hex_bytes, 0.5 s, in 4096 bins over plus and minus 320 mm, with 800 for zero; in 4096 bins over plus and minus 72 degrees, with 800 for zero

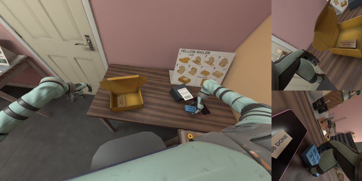R 428 638 285, -37 93 5, -14 0 -99, 43, tips 13 11 104, 17 67 105, 3 66 105. L -299 480 315, 0 100 0, -35 0 -94, 38, tips 13 -14 104, 17 -64 106, 3 -65 105. Base. Head -14 52. Camera 1454, 1 81 58, 100 -1 0

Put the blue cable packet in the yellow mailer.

5B089C73A8C18029C0A578008008008008008008008008008048017FE80080080086A800800800800800800800800800800800800800800
